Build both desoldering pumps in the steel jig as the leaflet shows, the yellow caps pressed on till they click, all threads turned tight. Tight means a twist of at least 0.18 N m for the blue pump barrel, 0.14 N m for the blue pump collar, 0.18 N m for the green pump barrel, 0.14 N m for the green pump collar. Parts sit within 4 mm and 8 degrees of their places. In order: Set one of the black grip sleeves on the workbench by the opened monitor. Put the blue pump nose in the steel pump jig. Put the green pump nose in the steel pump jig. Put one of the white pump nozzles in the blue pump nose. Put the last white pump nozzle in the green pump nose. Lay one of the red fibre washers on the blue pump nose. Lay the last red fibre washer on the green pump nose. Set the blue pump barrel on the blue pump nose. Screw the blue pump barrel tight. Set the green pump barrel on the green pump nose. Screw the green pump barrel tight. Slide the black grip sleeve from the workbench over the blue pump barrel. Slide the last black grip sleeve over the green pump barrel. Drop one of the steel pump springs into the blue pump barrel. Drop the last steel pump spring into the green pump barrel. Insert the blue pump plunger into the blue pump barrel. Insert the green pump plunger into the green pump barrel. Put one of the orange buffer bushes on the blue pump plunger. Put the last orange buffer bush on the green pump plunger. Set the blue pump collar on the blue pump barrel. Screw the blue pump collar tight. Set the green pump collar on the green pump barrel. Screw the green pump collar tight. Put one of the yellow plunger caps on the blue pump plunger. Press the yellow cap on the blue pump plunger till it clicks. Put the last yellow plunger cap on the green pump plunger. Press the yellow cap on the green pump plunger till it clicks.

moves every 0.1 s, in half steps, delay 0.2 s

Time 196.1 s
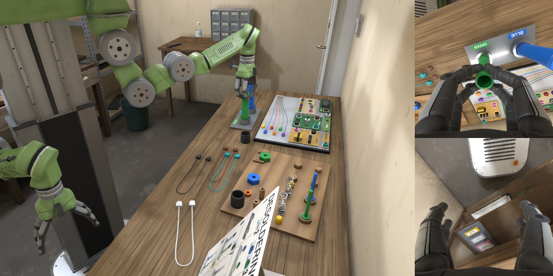C531 R396658388500600500578500562126t518426647i518574647m482574647r482426647e333617427 L539620538500600499577500564000t520507643i518491645m482493644r482509645e472575505

L498508501500522500500m500525481r500469479
hold
hold
L498506501501534502500m500523483r500469480
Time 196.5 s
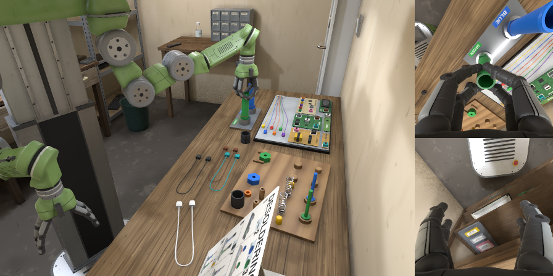C531 R396658388500600500578500562126t518426647i518574647m482574647r482426647e333617427 L539621538500600500595500532000t522505643i518490645m482499642r482507644e472575505

L498506501501570502500
L500506500500582500500
L498506501502578499500t496486491i500533480m500522484r500470480
L499506503502550499500t496488493i500532480m500521485r500470481
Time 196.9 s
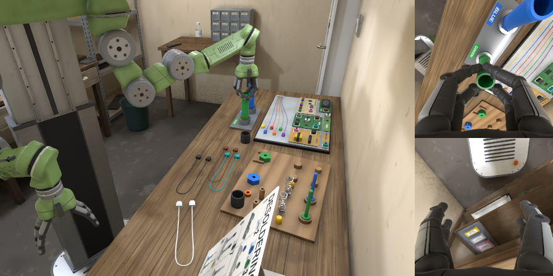C531 R396658388500600500578500562126t518426647i518574647m482574647r482426647e333617427 L539621538499600500600501501000t522502642i518490645m482500642r482508644e471573505

L499504503502520499500t496490494i500533481m500521486r500468481
Lt496491495i500532482m500519487r500469482
Lt496492495i500530483m500518488r500470483
Lt497493496i500529484m500516490r500471484
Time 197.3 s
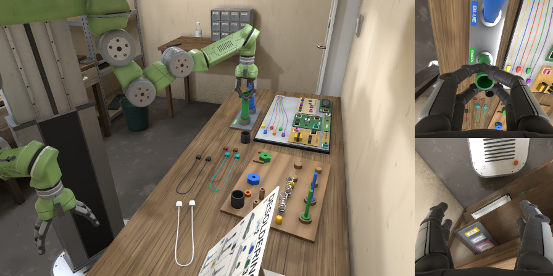C531 R396658388500600500578500562126t518426647i518574647m482574647r482426647e333617427 L539621538499600499596500473000t522499640i518490645m482502641r482509645e471571505

L500504500t497501500i500518491m500505496r500481491
Lt497517504i500497499m500484503r500503498
Lt497530506i500481502m500469506r500520501
Lt497533506i500478502m500464506r500521501
Lt496535506i500478502m500460507r500520502
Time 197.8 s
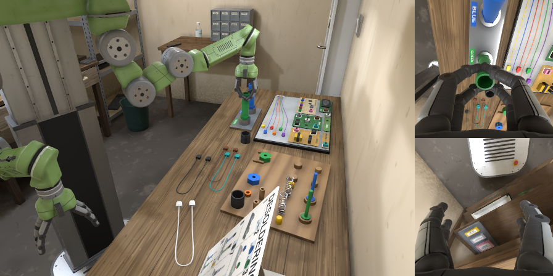C531 R396658388500600500578500562126t518426647i518574647m482574647r482426647e333617427 L539621538500600500596500473003t522505641i518486645m482500640r482514645e471572505

Lt498511500i500489500m500480501r500509500
Lt499500500i500498500m500496500r500503500
Lt500495500i500502500m500504500
hold
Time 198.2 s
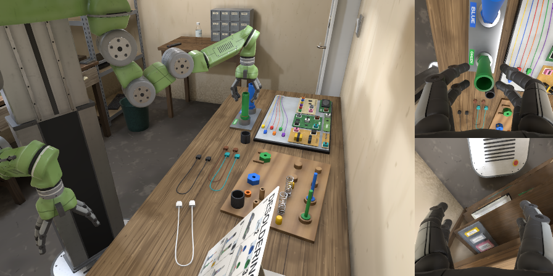C531 R396658389500600500578500562126t518426647i518574647m482574647r482426647e333617427 L539622538500600500596500472053t518535646i518466647m482464646r482532646e471572504

hold
Li500501500
Lm500501500
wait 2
L497474499t500502500i500498500m500498500r500502500
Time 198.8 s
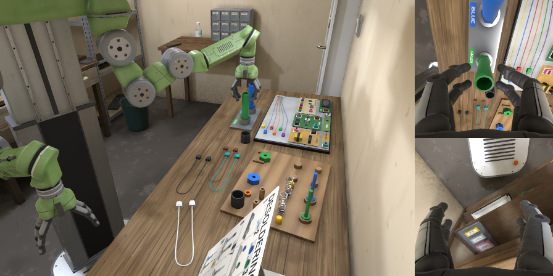C531 R396658388500600500578500562126t518426647i518574647m482574647r482426647e333617427 L539622538500600500596500472047t519531647i518468647m482468647r482532646e471572504

L497452499e506482503
L498440492502506499500e506486499
L498442480503514498500e501490490
L498456467507522496500e494500481
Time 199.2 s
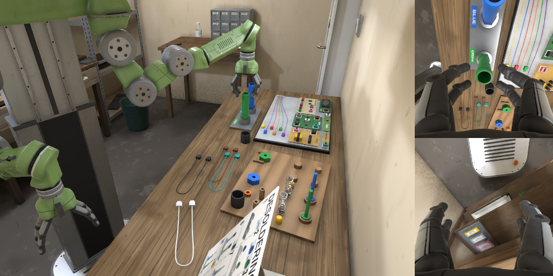C531 R396658388500600500578500562126t518426647i518574647m482574647r482426647e333617427 L539614538500600501595500470050t519533647i518467647m482467647r482533646e471570504

L497474458510528494500
L496490452512532493500
L498500451512534493500
L498514451510534494500
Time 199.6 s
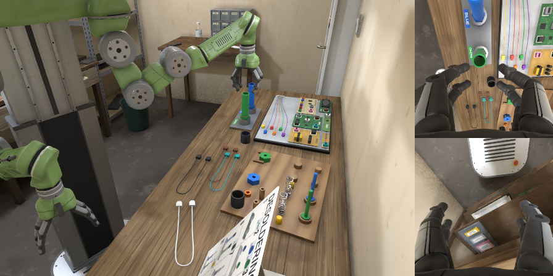C531 R396658388500600500578500562126t518426647i518574647m482574647r482426647e333617427 L539607529506600508588499452050t519533647i518467647m482467647r482533646e468571499

L498524451510534494500
L496540452510534492500
L496552452509534491500
L496562452508534489500
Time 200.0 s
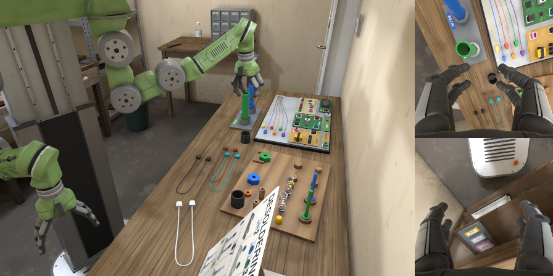C531 R396658388500600500578500562126t518426647i518574647m482574647r482426647e333617427 L539613519513598514572500431050t519533647i518467647m482467647r482534646e463582492

L496566452508534489500
L495566455508532489500
L497562458508530489500
L498548467506524490500
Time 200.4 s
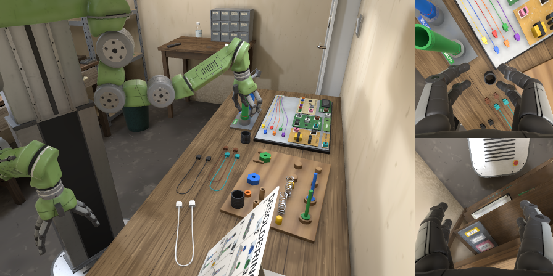C531 R396658388500600500578500562126t518426647i518574647m482574647r482426647e333617427 L539627509525596515553500415050t519533647i518467647m482467647r482534646e453595487

L499532478503516494500
L498516488501508497500
hold
L498498501
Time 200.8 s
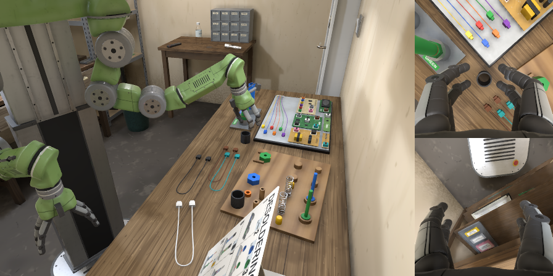C531 R396658388500600500578500562126t518426647i518574647m482574647r482426647e333617427 L539635503531594514541500409050t519533647i518467647m482467647r482534646e448601485

hold
hold
hold
L498516501
Re500498500 L499534498e497528499
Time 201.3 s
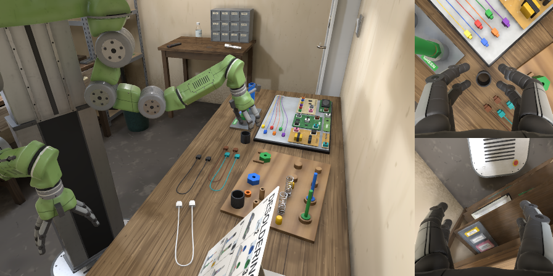C531 R396658388500600500578500562126t518426647i518574647m482574647r482426647e333617427 L539635504531594514541500409050t519533647i518467647m482467647r482534646e448601485

Re500496500 L497542499e496532500
L498540501
L498532501
L497522499
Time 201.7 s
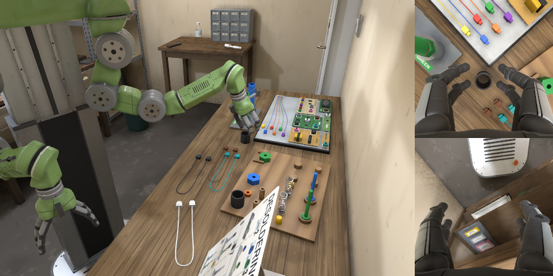C531 R396658388500600500578500562126t518426647i518574647m482574647r482426647e333617427 L539642504531594514541500409050t519533647i518467647m482467647r482534646e447607485

hold
L498502501
hold
hold
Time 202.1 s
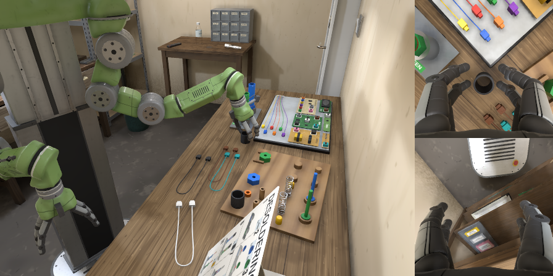C531 R396658388500600500578500562126t518426647i518574647m482574647r482426647e333617427 L539646504531594514541500409050t519533647i518467647m482467647r482534646e446608485

L499498498t500497500i500503500m500503500r500498500
Lt500491500i500508500m500508500r500492500
Lt500495500i500505500m500506500r500490500
Lt500495500i500505500m500505500r500496500
Lt500496500i500505500m500505500r500496500
Lt500497499i500504499m500505499
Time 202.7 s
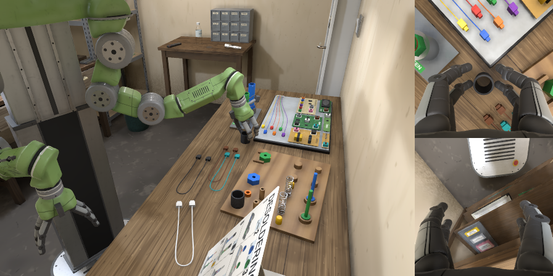C531 R396658388500600500578500562126t518426647i518574647m482574647r482426647e333617427 L539646503531594514541500409038t519527647i518472647m482472647r482527646e446608485

Lt500493498i500510497m500511497r500489497
Lt500489496i500517494m500519494r500481494
Lt500487495i500519493m500523492r500477492
Lt500492497i500512496m500522493r500478493
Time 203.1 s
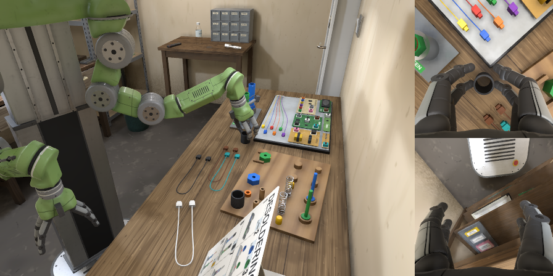C531 R396658388500600500578500562126t518426647i518574647m482574647r482426647e333617427 L539646503531594514541500409019t519518645i518483644m482475646r482525646e446608485

L498496501t500509504i500487505m500502500r500497501
L498484501
L499466503m500503500
L500440509m500504500r500495500
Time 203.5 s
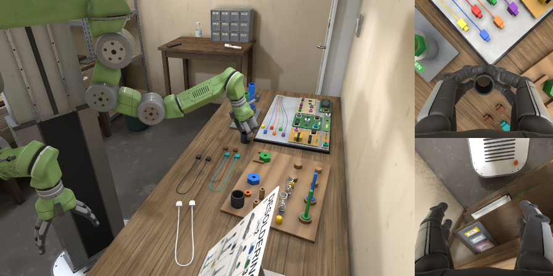C531 R396658388500600500578500562126t518426647i518574647m482574647r482426647e333617427 L539645504531594514541500409014t519517645i518487644m482475647r482526647e446607485

L503418517500498500500m500505500r500494499
L505408534500494500500m500506499r500493498e535464513
L508406548500490500500m500507499e546466520
L510408559500488500500m500507498r500493498e549462526
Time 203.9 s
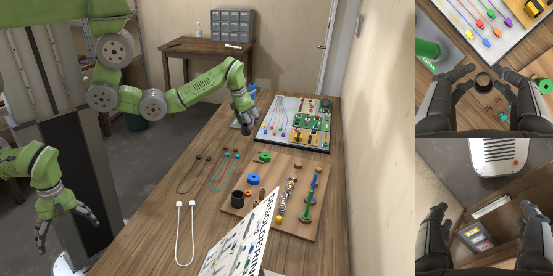C531 R396658388500600500578500562126t518426647i518574647m482574647r482426647e333617427 L540629508531594515543500410029t519522647i518477646m482474648r482526648e451601487

L512410562501488502500m500508498r500492498e551456529
L512412567501488502500e552454531
L512418571500486500500m500509498
L514430579500484500500m500509497r500491497
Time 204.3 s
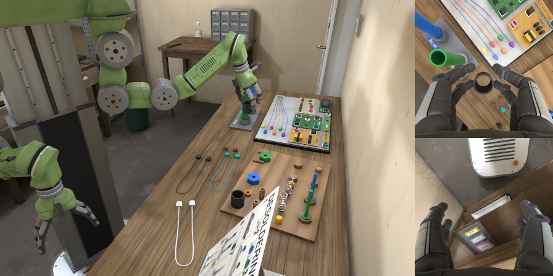C531 R396658388500600500578500562126t518426647i518574647m482574647r482426647e333616427 L542612519530594517549500413029t519523647i518477646m482474648r482526647e462592493

L516444590502482499500m500510497
L518464598502482499500r500490497
L519482604502480499500m500511497
L520494606502480499500r500489497
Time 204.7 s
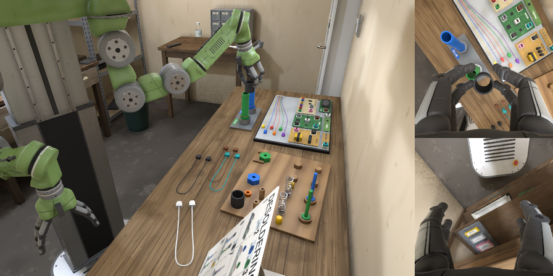C531 R396658388500600500578500562126t518426647i518574647m482574647r482426647e333616427 L547598540526594521561500421029t519523647i518477646m482474647r482526647e471581502

L519502604501480497500m500512497
L516510590501482497500r500488497
L512516571502486499500
L506524544503492498500m500513496r500487496
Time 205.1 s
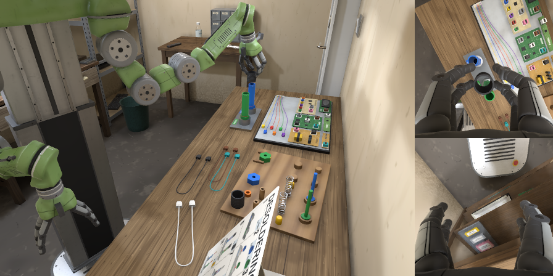C531 R396658389500600500578500562126t518426647i518574647m482574647r482426647e333616427 L551598560523594524571500429029t519523647i518477646m482475647r482526647e478577513

L503530521503496496500
L501522506501498497500m500514496r500486496
hold
Lm500514496
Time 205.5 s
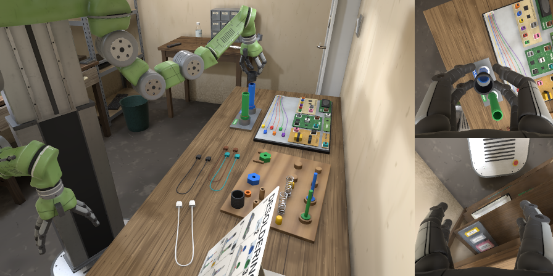C531 R396658389500600500578500562126t518426647i518574647m482574647r482426647e333616427 L552603569522594525575500434029t519523647i518477646m482475647r482525647e480579516

Lm500515496r500485496
L497500499
L497506499r500484495
L497512499501500497500m500516495
L497512499
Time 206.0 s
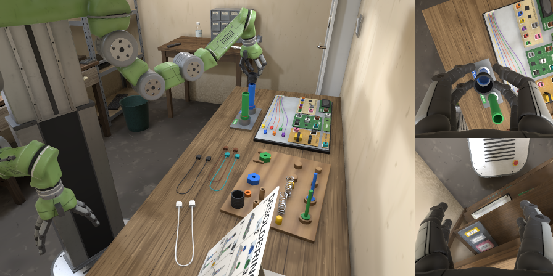C531 R396658389500600500578500562126t518426647i518574647m482574647r482426647e333616427 L552604569523594526575500434029t519523647i518477646m482475647r482525647e479579516

L497510499m500517495r500483495
L497508499
L497508499r500482495
Lm500518495
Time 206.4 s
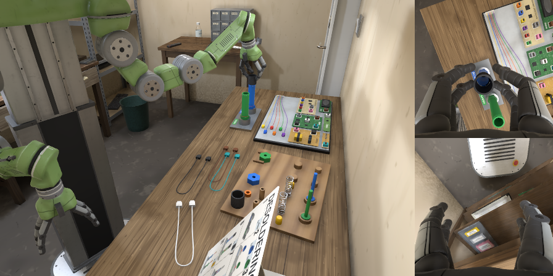C531 R396658388500600500578500562126t518426647i518574647m482574647r482426647e333616427 L552607569524594526575499434029t519523647i518477646m482475647r482525647e479582516

hold
Lr500481494
Lm500519494
L499502498t500503500i500497500m500516495r500483495
Lt500509500i500492500m500510496r500490496
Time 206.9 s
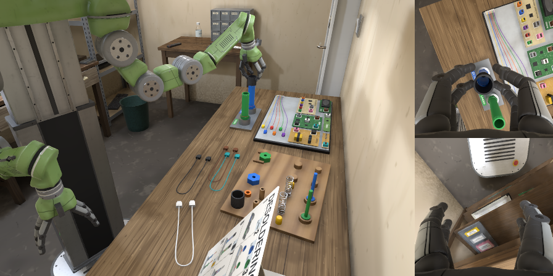C531 R396658388500600500578500562126t518426647i518574647m482574647r482426647e333616427 L552607569524594526575499434029t519523647i518477646m482475647r482525647e478582516

Lt500514500i500487500m500503497r500497497
Lt500512500i500488500m500499498r500501498
L497500499m500497499r500503499
Lm500496500r500504500
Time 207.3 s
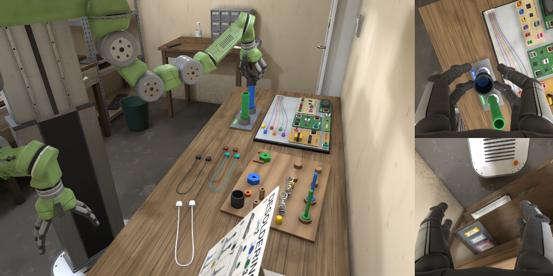C531 R396658389500600500578500562126t518426647i518574647m482574647r482426647e333616427 L552608569524594526575499434053t519535647i518466647m482474645r482526645e479582516

Li500498500m500494500r500506500
Lm500492501r500509501
Lm500492502r500508502
hold
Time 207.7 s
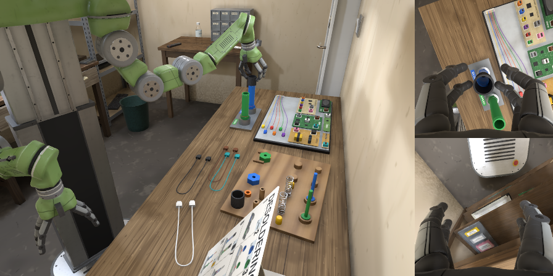C531 R396658388500600500578500562126t518426647i518574647m482574647r482426647e333616427 L552608569524594526575499434059t519538647i518462647m482466646r482534646e478582516

Lr500503501
hold
Lm500499500
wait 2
L496500497490500508500t500495500i500505500m500505500r500495500
L495502496480500518500
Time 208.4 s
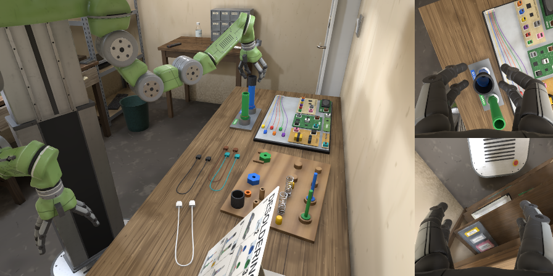C531 R396658388500600500578500562126t518426647i518574647m482574647r482426647e333616427 L552608569524594526575499434060t519538647i518462647m482462647r482538647e478582516

L494504494472500525500t500495500i500505500m500505500r500495500
L491506491468498529500t500498500i500502500
L491502491474492524500t500494499i500508499m500509498r500491498
L492498493484486513500t500498500i500502500m500502500r500498500
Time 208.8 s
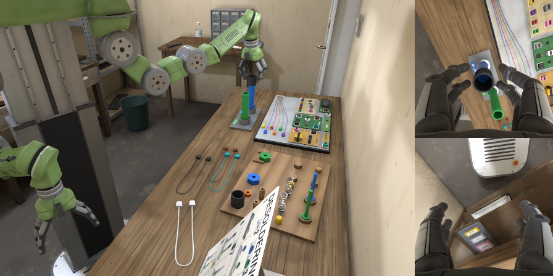C531 R396658389500600500578500562126t518426647i518574647m482574647r482426647e333616427 L551609567507599508575500434050t519533647i518467647m482467647r482533647e485569521

L495498496492490507500t500495499i500507499m500507499r500493499
L496496497t500501500i500499500m500498500r500502500
Lm500498500r500502500
hold
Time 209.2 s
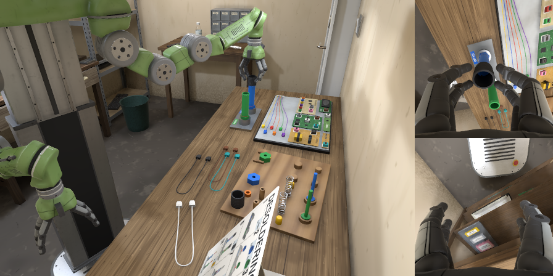C531 R396658388500600500578500562126t518426647i518574647m482574647r482426647e333616427 L550609566500600500579500439040t519528646i518472646m482473646r482527646e487563524

Lt500498500i500502500m500502500r500498500
Lt500491500i500508500m500509500r500491500
Lt500488500i500511500m500511500r500489500
Lt500489500i500511500m500511500r500489500
Lt500496499i500507499m500507499r500493499
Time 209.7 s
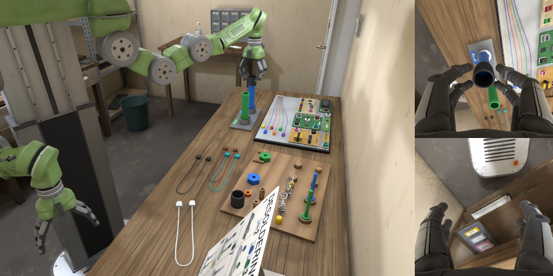C531 R396658389500600500578500562126t518426647i518574647m482574647r482426647e333616427 L550609566500600500579500439034t519524646i518475646m482475646r482525646e487563524

Lt500485494i500523491m500523491r500477491
Lt500473486i500537479m500537479r500463479
Lt500475488i500533482m500533482r500467482
L497500499t499478489i500530484m500530483r500469483
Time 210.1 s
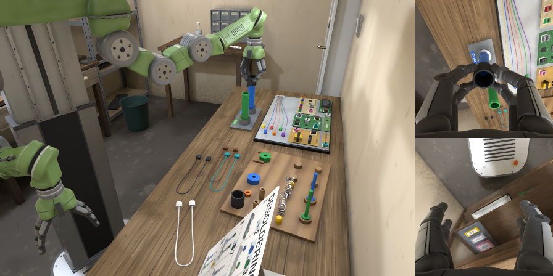C531 R396658389500600500578500562126t518426647i518574647m482574647r482426647e333616427 L550610566500600500579500439017t519516645i518484645m482484645r482516645e487563524

L497516499t498482491i500529485m500529485r500470484
L497536499t498483491i500527486m500527486r500472485
L497556499t498481490i500530484m500530484r500469483
L497572499t498479489i500533481m500533481r500466481
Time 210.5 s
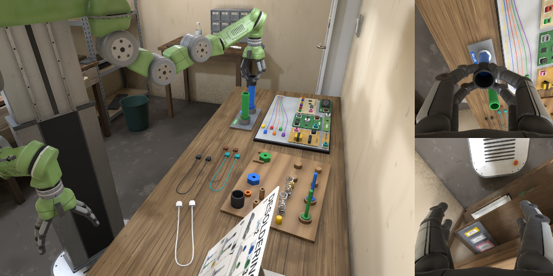C531 R396658388500600500578499562126t518426647i518574647m482574647r482426647e333616427 L550611566501600501579500439014t520514645i518484645m482484645r482516645e487565524

L500580500t498474485i500538476m500538476r500461475
L500582500t498473485i500540475m500539475r500459474
L499580498498504501500t498473484i500540474m500539474
L498578497498510501500m500540474r500459473
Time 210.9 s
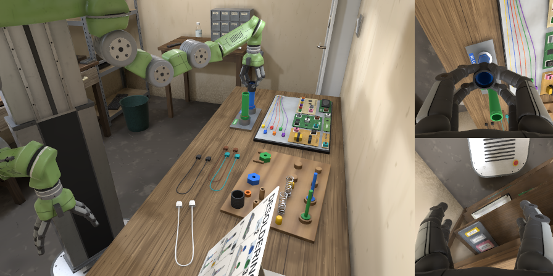C531 R396658388500600500578499562126t518426647i518574647m482574647r482426647e333616427 L550620566501600501579500439013t521513644i518484644m482485644r482517645e487572524

L497572499498522501500t497476486i500539475m500539475r500459474
L499566498498534501500
L499556498500546500500t497477487m500538476r500460475
L499546498501554502500
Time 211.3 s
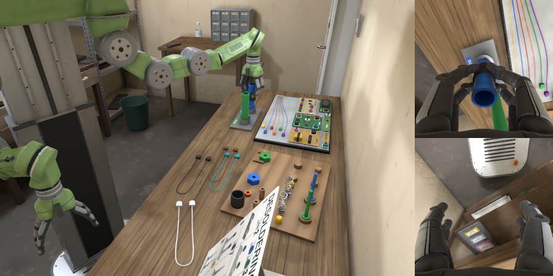C531 R396658388500600500578499562126t518426647i518574647m482574647r482426647e333616427 L550631566501600500572500430011t522511643i518485644m482485644r482516645e486578523

L499536498499548503500
L499532498498536501500
L499526498498520501500t497478487i500538476
hold
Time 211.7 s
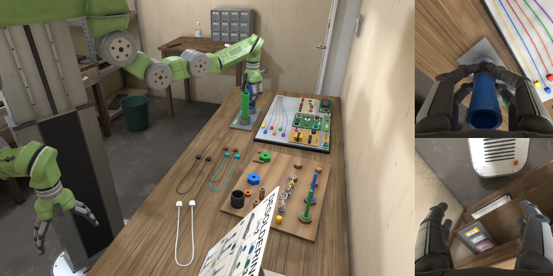C531 R396658388500600500578499562126t518426647i518574647m482574647r482426647e333616427 L550636566500600501544500410011t522511643i518485644m482485644r482517645e486578523

hold
L496514497498502501500i500538477m500537477r500461476
L496504497t497486493i500527486m500526486r500472485
L499500498t498506501i500502499m500502499r500496498
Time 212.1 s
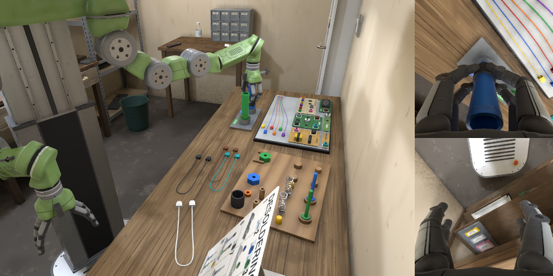C531 R396658388500600500578499562126t518426647i518574647m482574647r482426647e333616427 L550636566501600500539500408011t522511643i518485644m482485644r482516645e486578523

Lt498520503i500484502m500483502r500515501
L496500497t498523503i500480502m500480502r500518501
Lt498521502i500479502m500479502r500519502
Lt498507501i500490501m500491501r500509501
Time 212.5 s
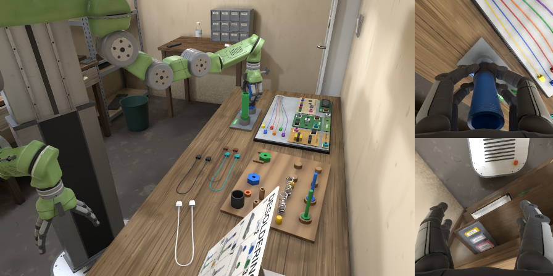C531 R396658389500600500578500562126t518426647i518574647m482574647r482426647e333616427 L550636566500600500539500408029t520524645i518478645m482478645r482523645e486578523

Lt499500500i500498500m500498500r500502500
hold
Lm500502500
Lt500499500i500501500m500501500r500499500
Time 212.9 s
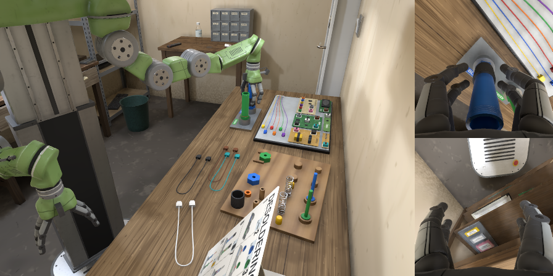C531 R396658388500600500578500562126t518426647i518574647m482574647r482426647e333616427 L550636566500600500539500408054t518535646i518465647m482465646r482535646e486578523

R499490498e503496496 L497488499e500484500
R499472498e503480496 L497472499e500468500
R497458499e501464497 L499456498e502458499
R498454501e501456497 L497452499e503456501
R497460499e501458497 L497456499e500458500
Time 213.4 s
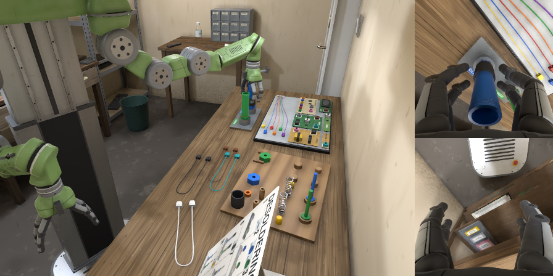C531 R396652388500600500578500562126t518426647i518574647m482574647r482426647e333612427 L550631566500600500539500408053t518534646i518465647m482466647r482534646e486572523

R497472499e499466498 L497468499e500466500
R497488499
hold
hold
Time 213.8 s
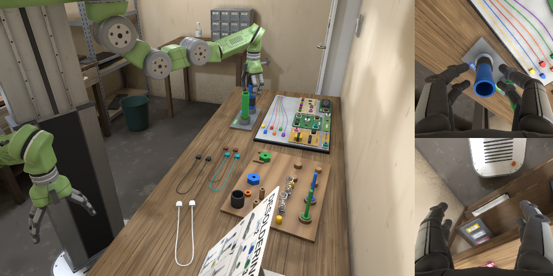C531 R396646389500600500578500562126t518426647i518574647m482574647r482426647e333605427 L550624566500600500539500408053t518534646i518466647m482466647r482534646e486566523

hold
hold
L496474497t500499500i500502500m500502500r500499500
L496448493t500495499i500507499m500507499r500493499
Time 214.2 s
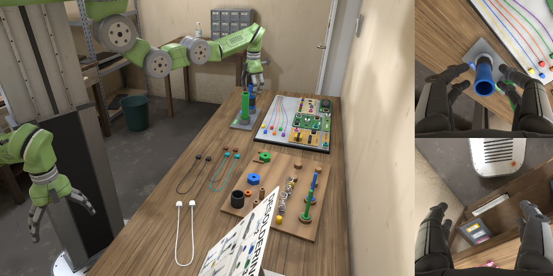C531 R396646388500600500578500562126t518426647i518574647m482574647r482426647e333605427 L550624566500600500539500408053t518534646i518466647m482466647r482534646e486566523

L495426478502504499500t500499500i500501500m500501500r500499500
L490418457501506497500
R499500498 L484432431501510497500
L481452408503512496500
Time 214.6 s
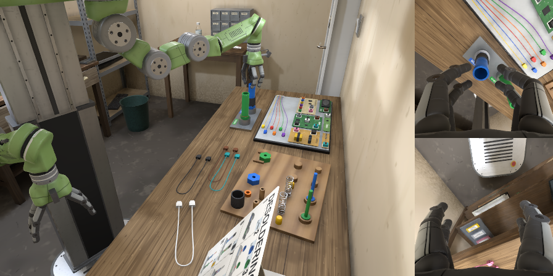C531 R396646389500600500578500562126t518426647i518574647m482574647r482426647e333605427 L549609560502600501536500407049t518532646i518468647m482468646r482532646e484561520

L480474394502514495500
L480490390500516496500
L479502388500516496500
L479508388500514496500
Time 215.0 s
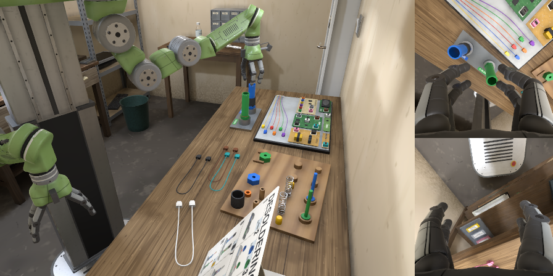C531 R396646388500600500578500562126t518426647i518574647m482574647r482426647e333605427 L546604541506600502527500404049t518533646i518467647m482467646r482533646e475564507

R498498501500500500500 L476512387499514494500
L477516389499516494500
R497500499 L478520391497516495500
L478524391497514495500
